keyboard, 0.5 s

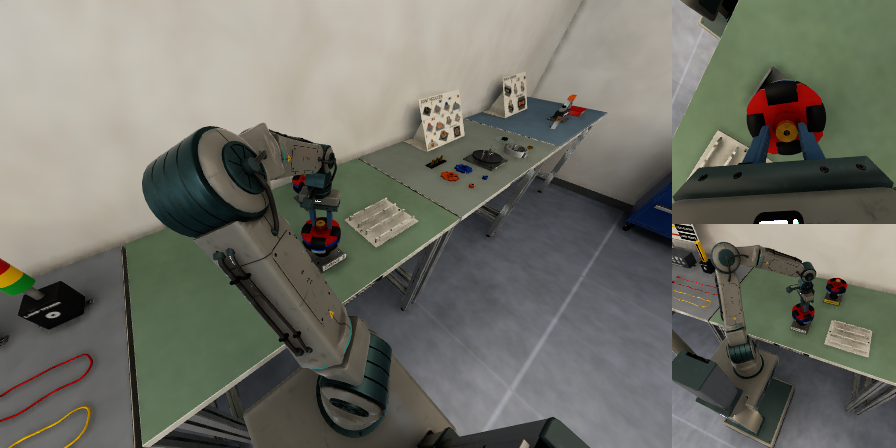R -46 489 525, 0 100 1, -98 0 20, 39. Base. Camera 634, 0 69 73, 100 0 0

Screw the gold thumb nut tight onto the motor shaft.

> a1 q22
